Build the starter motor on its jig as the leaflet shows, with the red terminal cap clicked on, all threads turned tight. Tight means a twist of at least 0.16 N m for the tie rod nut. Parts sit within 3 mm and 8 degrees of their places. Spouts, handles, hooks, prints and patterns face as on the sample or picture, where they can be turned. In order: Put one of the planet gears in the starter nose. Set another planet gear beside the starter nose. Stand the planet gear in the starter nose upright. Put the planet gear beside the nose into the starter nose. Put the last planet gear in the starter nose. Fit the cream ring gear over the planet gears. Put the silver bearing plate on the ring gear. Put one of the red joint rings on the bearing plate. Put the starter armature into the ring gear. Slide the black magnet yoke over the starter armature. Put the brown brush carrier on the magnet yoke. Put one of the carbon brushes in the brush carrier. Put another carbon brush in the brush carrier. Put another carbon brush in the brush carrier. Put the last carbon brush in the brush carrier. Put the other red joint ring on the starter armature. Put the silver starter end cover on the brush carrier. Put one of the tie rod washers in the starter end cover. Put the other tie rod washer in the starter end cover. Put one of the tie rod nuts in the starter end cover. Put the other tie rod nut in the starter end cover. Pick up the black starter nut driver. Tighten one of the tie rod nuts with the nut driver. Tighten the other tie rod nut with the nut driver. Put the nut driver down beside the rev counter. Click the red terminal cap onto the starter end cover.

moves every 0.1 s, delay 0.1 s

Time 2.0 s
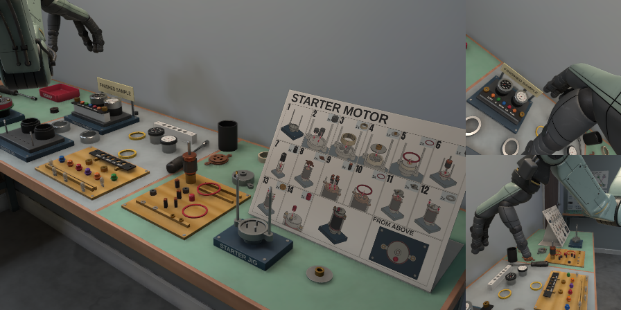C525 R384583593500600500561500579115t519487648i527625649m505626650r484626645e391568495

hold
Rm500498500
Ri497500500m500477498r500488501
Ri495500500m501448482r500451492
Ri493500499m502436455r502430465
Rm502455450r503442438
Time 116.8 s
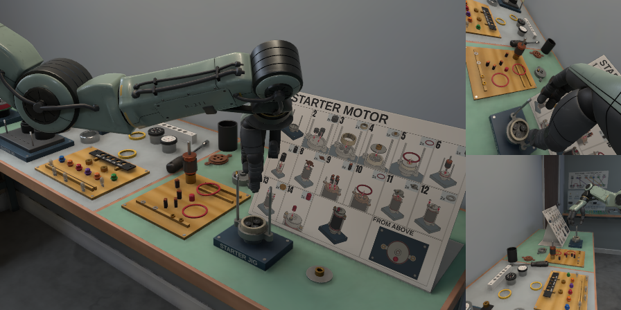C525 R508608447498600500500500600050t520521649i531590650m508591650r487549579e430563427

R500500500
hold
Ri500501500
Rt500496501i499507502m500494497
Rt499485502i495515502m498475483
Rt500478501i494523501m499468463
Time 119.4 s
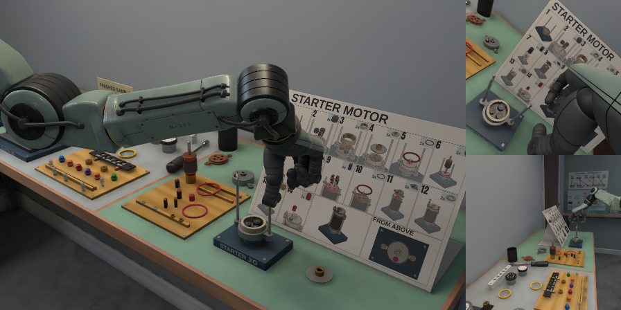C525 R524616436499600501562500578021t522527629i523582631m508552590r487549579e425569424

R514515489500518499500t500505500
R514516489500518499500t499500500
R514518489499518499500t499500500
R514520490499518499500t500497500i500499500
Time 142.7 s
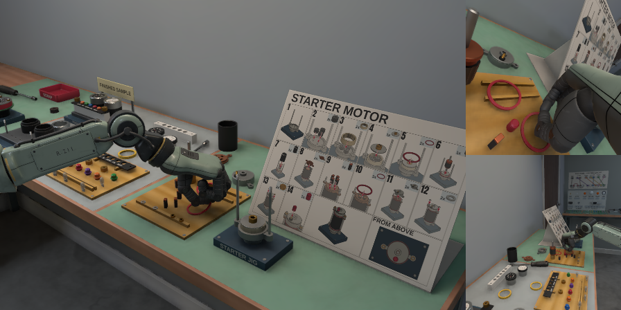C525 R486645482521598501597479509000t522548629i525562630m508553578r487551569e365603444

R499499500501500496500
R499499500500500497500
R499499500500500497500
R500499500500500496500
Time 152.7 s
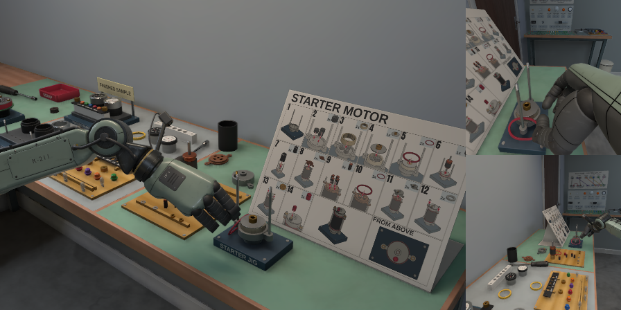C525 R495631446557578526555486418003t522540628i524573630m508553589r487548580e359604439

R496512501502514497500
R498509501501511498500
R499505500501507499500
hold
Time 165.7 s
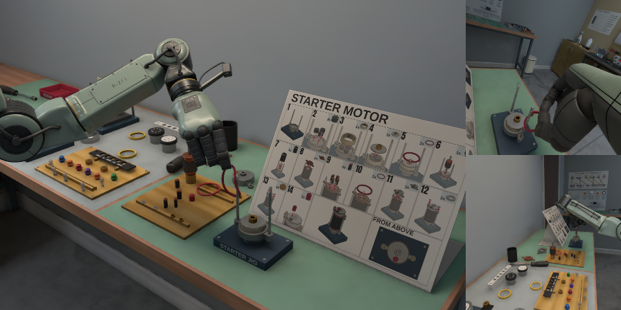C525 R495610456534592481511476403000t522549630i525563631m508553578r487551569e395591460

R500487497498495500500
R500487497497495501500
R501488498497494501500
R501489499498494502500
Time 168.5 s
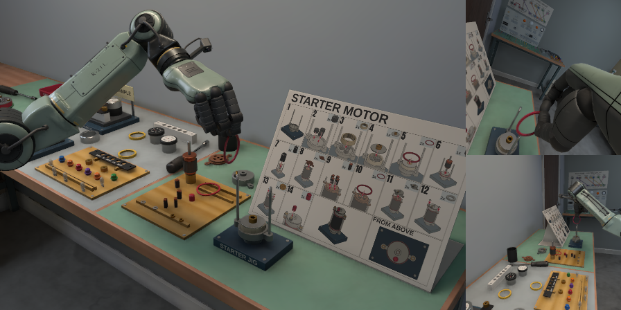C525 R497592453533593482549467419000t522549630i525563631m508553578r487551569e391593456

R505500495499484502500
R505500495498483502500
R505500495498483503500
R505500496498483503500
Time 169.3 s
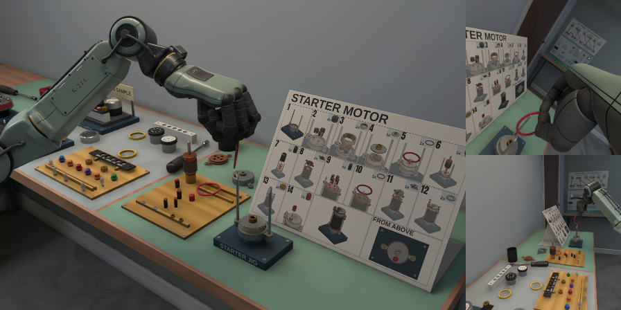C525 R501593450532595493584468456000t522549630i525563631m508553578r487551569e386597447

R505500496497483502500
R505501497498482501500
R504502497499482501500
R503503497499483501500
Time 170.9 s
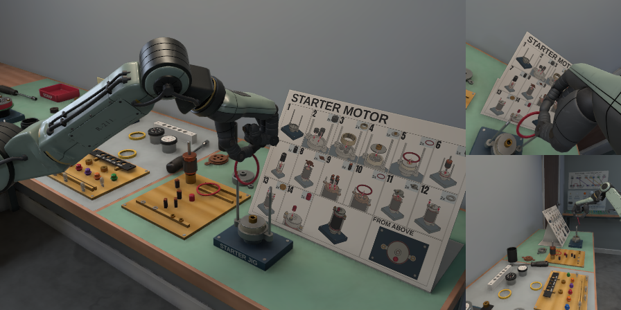C525 R508599447518597515576477561000t522549629i525563631m508553578r487551569e402589429

R502506500498483503500
R502507500497483503500
R502508501496482503500
R501508501496482503500
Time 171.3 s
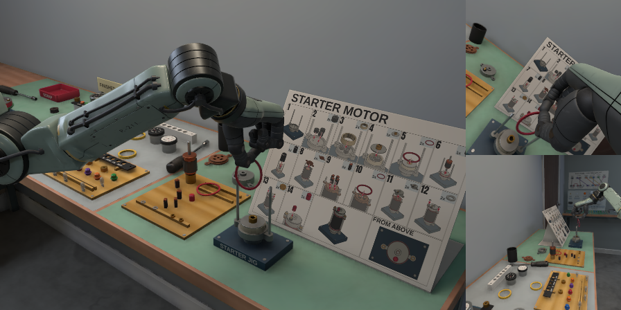C525 R508602447511598515560482578000t522549630i525562631m508553578r487551569e408584426

R501507501496483502500
R501507501496483502500
R501507502496482502500
R501508502496482502500
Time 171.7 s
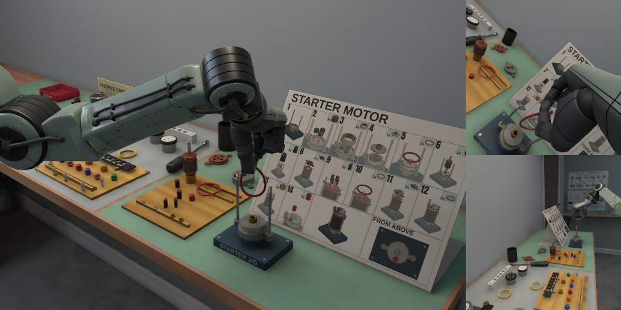C525 R508605447505599511537488592000t522549629i525562631m508553578r487551569e417577425

R501508502495483502500
R501509501495484501500
R501511501494484501500
R500517502492487501500
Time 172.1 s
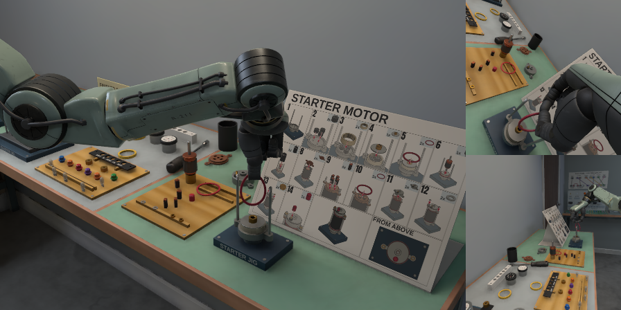C525 R509610447500600504512496599000t522549629i525562631m508553578r487551569e425569426

R500521502490490500500
R500520501491493500500
R500513501494496500500
R500506500497498499500
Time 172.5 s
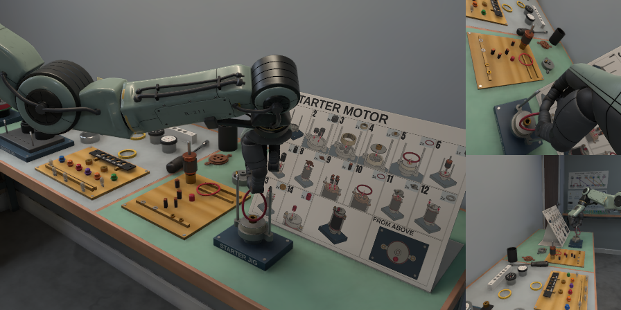C525 R509618447500600491497509599000t522549629i525562631m508553578r487551569e430564430

hold
R500500499499500500500
R500500500
hold
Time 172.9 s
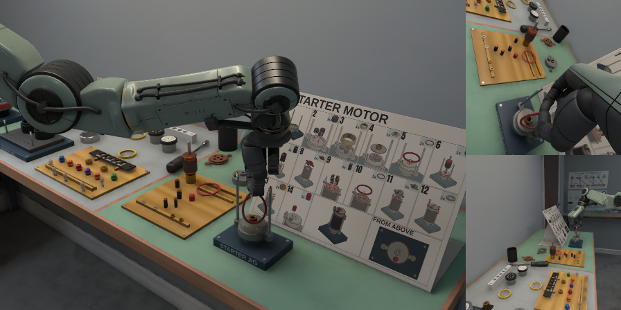C525 R509619447500599489496511599000t522549629i525562631m508553578r487551569e430564431

hold
hold
hold
hold
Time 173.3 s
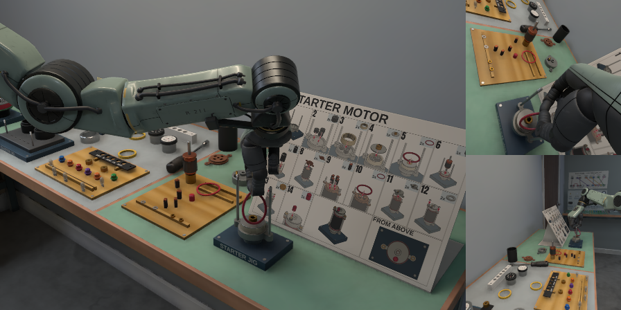C525 R509619447500599489496511599000t522549629i525562631m508553578r487551569e430564431

hold
hold
R500501498498500500500
R500502496496500500500
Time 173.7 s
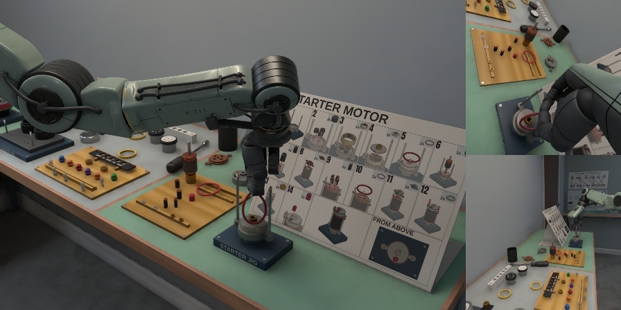C525 R509619447500599488496512599000t522549629i525562631m508553578r487551569e430564431

R500502495495500500500
R500502495494501500500
R500504496495501500500
R500506498497500499500
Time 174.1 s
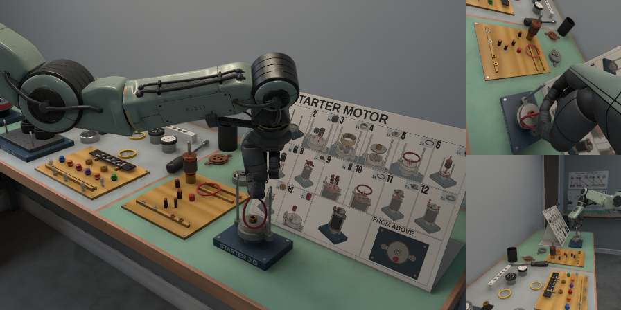C525 R509620445500598481497519598000t522549629i525562631m508553578r487551569e429564432

R500507499498500499500
R500507499498500500500
R500504500
hold
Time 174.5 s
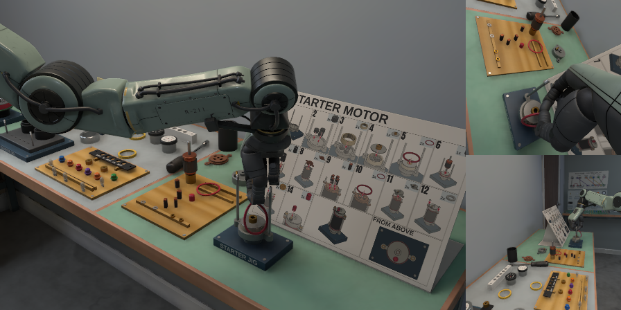C525 R509623444501597478497522597000t522549629i525562631m508553578r487551569e429565433

hold
hold
hold
hold
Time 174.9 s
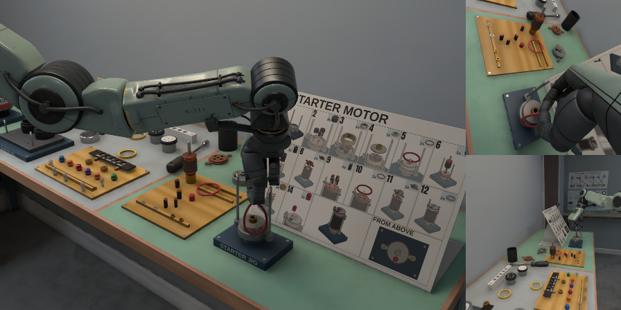C525 R509623444501597478497522597000t522549629i525562631m508553578r487551569e429565433

hold
hold
hold
hold
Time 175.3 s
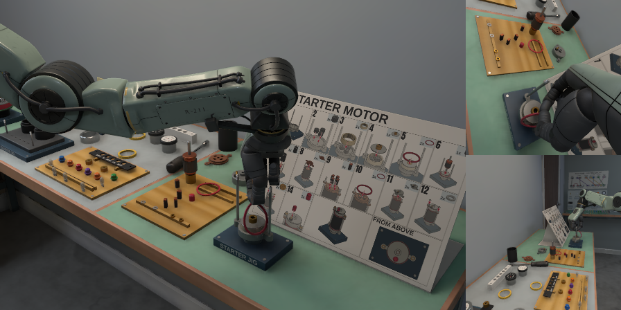C525 R509623444501597478497522597000t522549629i525562631m508553578r487551569e429565433

hold
R499500503499500500500
R499501506498500500500
R499504508496499500500
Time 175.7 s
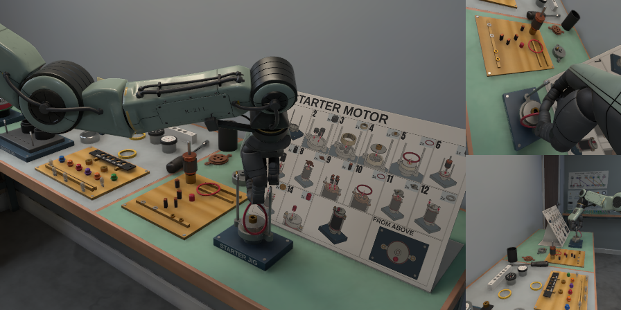C525 R509623445501597476497524597000t522549629i525562631m508553578r487551569e429565434

R499506508495499500500
R499508508495500500500
R500509509496500500500
R500510508496500500500
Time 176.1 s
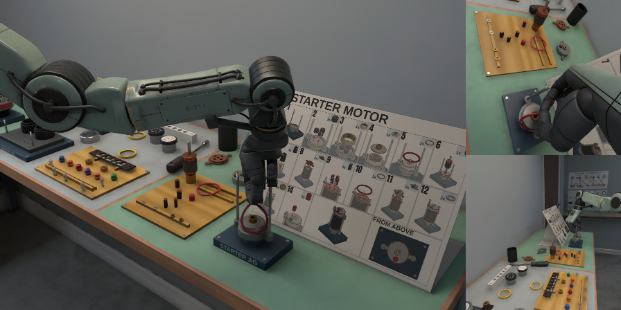C525 R508626448501595470496530595000t522549629i525562631m508553578r487551569e428566436

R500509507497500499500
R499509507497500500500
R500508506497500500500
R501505503
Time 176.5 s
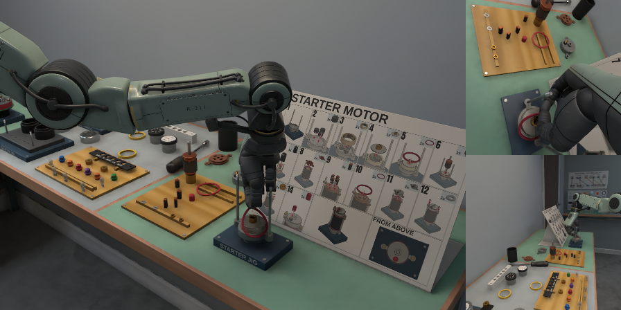C525 R508630451501594465496535594000t522549629i525562631m508553578r487551569e428566440

hold
hold
hold
R499496501
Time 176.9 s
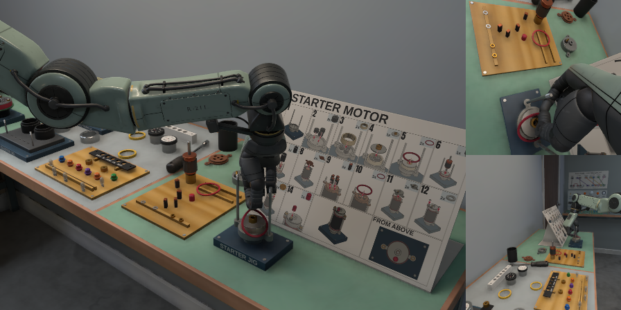C525 R508631452501593464496536593000t522549629i525562631m508553578r487551569e428566440

R498493502
R498495503
R499499503
R499503504
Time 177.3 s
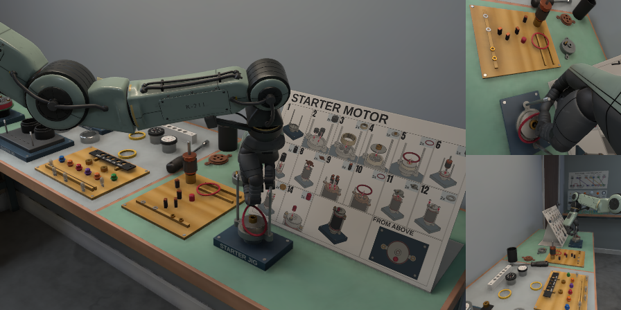C525 R508629453501593465496536593000t522549629i525562631m508553578r487551569e428567441

R500507504
R500509504
R500507503
R500504501
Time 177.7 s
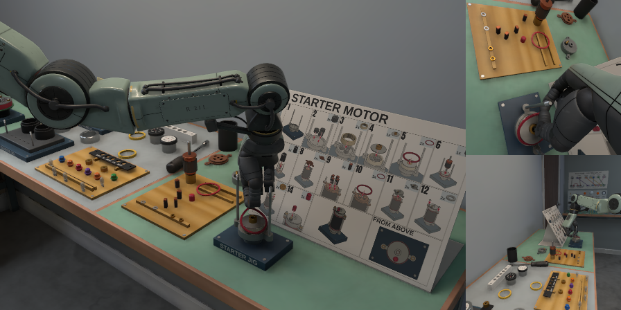C525 R508632454501593464496536593000t522549629i525562631m508553578r487551569e428567442

R500501500
hold
hold
R500502500499500500500
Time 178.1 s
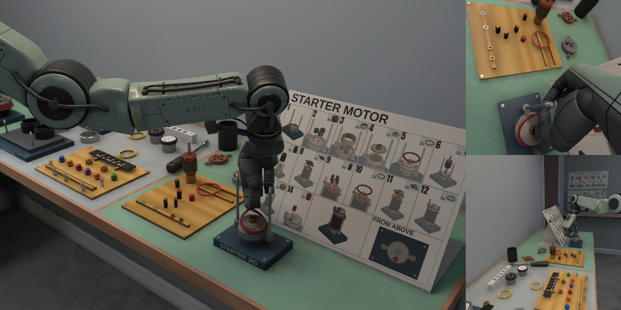C525 R508632454501593464496536593000t522549629i525562631m508553578r487551569e428567442

R500504500
R501504501499500500500
R501504501498500499500
R500504501498500499500
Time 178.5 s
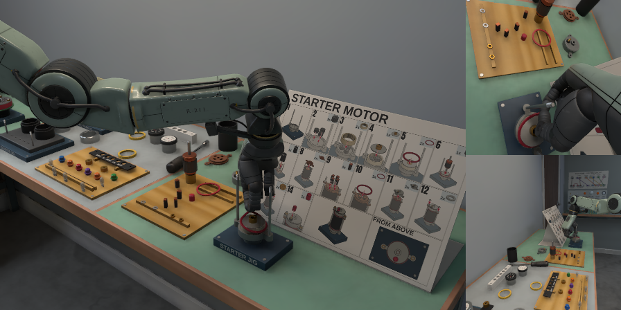C525 R508634455501593463497537593000t522549629i525562631m508553578r487551569e428566442

R500504502498500500500
R500502502
hold
hold
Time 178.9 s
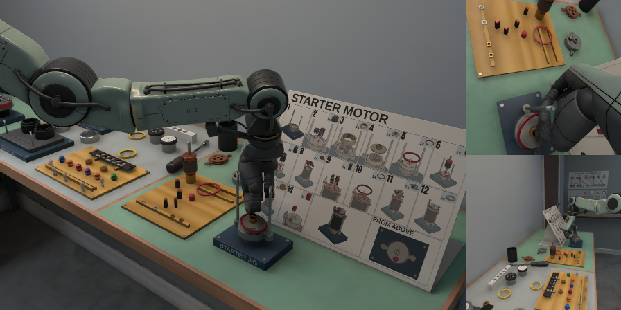C525 R508635455501592461497539592000t522549629i525562631m508553578r487551569e428566443

R499500499500503501500
R499500498500506503500
R499500498500507504500
R499499498501508504500
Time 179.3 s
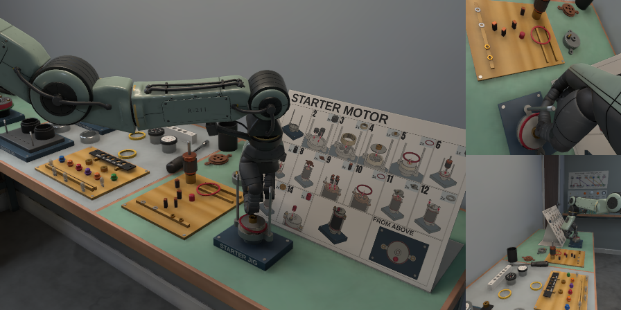C525 R507635455495592461502539592000t522549629i525562631m508553578r487551569e429565443

R498500498501507504500
R499499498500506503500
R499499499500504502500
hold
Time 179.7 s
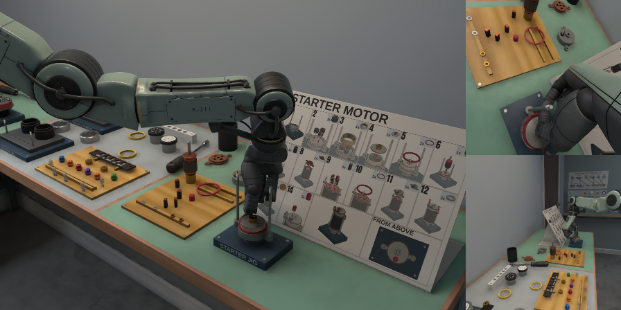C525 R507635454488592462508539592000t522549629i525562631m508553578r487551569e431563442

hold
hold
R500501500499498499500
R501501501498496499500
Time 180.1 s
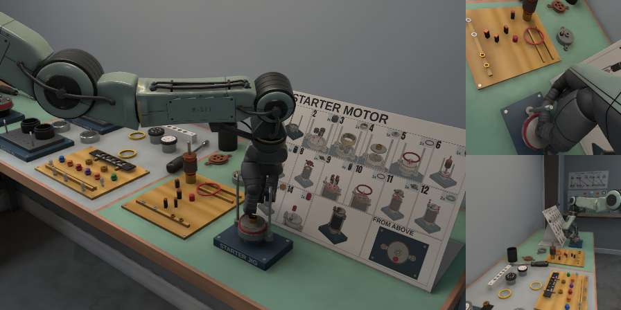C525 R506635454488592462508539592000t522549629i525562631m508553578r487551569e431562442

R501500502497496499500
R501500502497496499500
R500500502498496498500
R500500501498496498500
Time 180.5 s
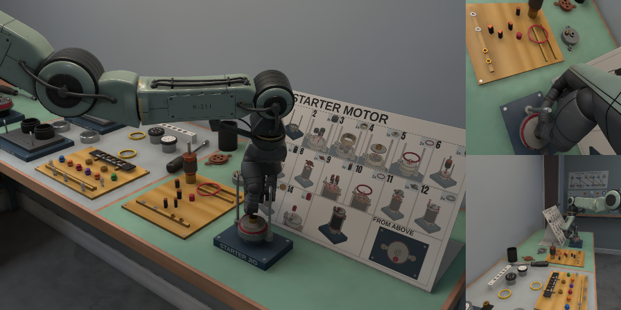C525 R507635454492590458503542590000t522549629i525562631m508553578r487551569e431562444

hold
hold
hold
hold
R500500501t501503498i500496498r500500501
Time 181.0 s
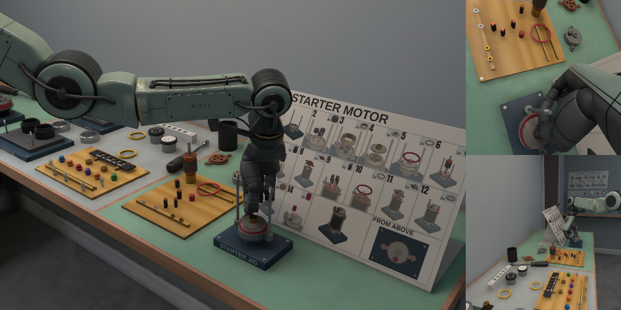C525 R507635454494590456501544590000t522549629i525562631m508553578r487551569e430563445

R500501502t501498499i500502499m500499505r500498505
R500501502t501493500i499508500m500499508r500497508
R500501502t501492501i499510500m500500506r500497508
Rt500494500m500500503r500500506
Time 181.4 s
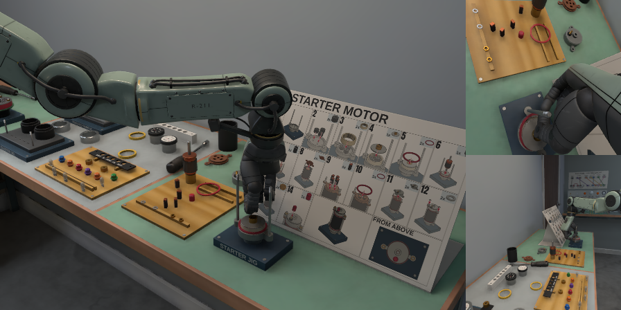C525 R507636455494590456501544590000t522543629i525569631m508552585r487548576e430563445

R500500501m500500503
R500500501m499500504
hold
hold
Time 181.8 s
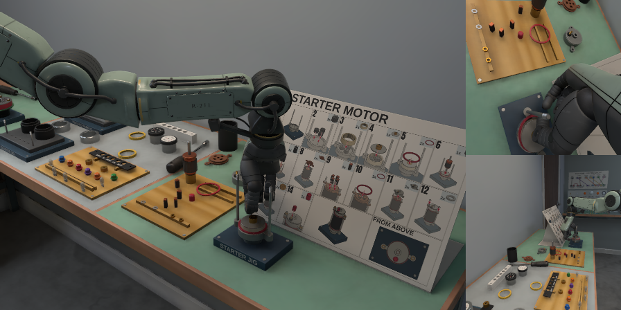C525 R507636456494590456501544590003t522540629i524573631m508552588r487549580e430563445

Rm500500501
hold
R500500500499500500500
R500499500496500500500
R500499500493499501500
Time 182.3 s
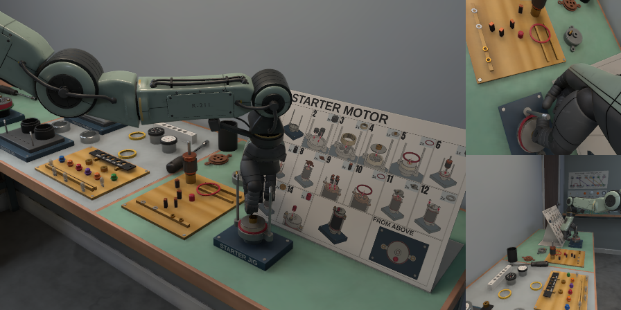C525 R507636456494589455501545589003t522540629i524573631m508552590r487549580e430563445

R500499500492499501500
R500499500491500500500
R500499500491500500500
R500497499493499500500
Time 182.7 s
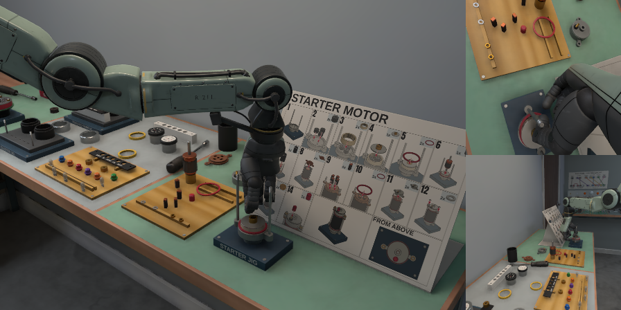C525 R507635455493582443500557582003t522540629i524573631m508552590r487549580e432560450

R500493498496499500500
R499493498
hold
R500500499
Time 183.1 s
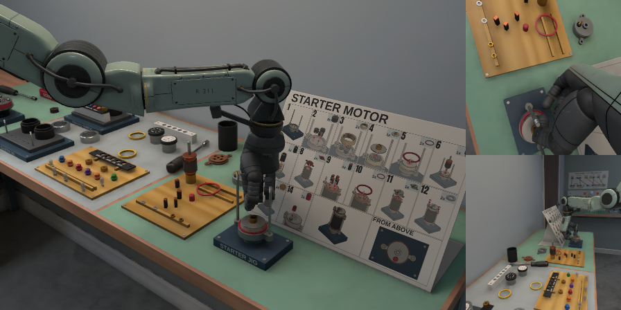C525 R507633454494580440500560580003t522540629i524573631m508552590r487549580e431561451

hold
hold
hold
hold
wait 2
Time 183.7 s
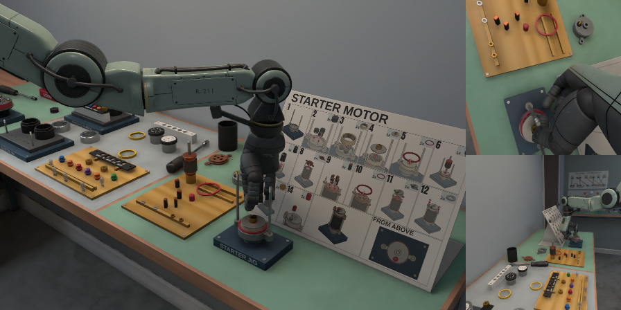C525 R507633454494580440500560580003t522540629i524573631m508552590r487549580e432560451

hold
hold
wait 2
R500498500502500499500
R500496500506500499500
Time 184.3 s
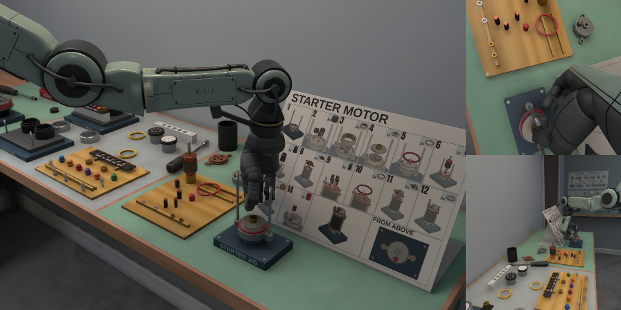C525 R507633454494580440500560580003t522540629i524573631m508552590r487549580e431561450

R499493500510499499500
R499491500512499498500
R499491500513499497500
R500491500513499497500
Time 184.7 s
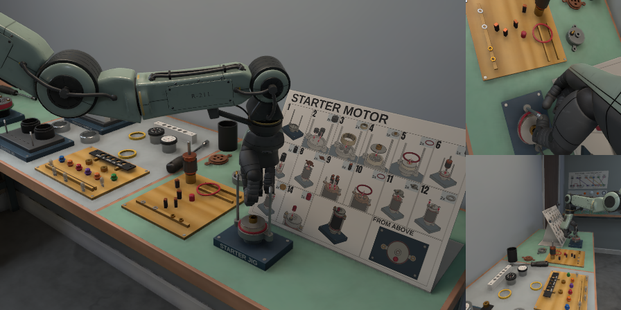C525 R507630455497588453500547588003t522540629i524573631m508552590r487549580e428566445

R500494500510499498500
R500496500507500499500
hold
hold
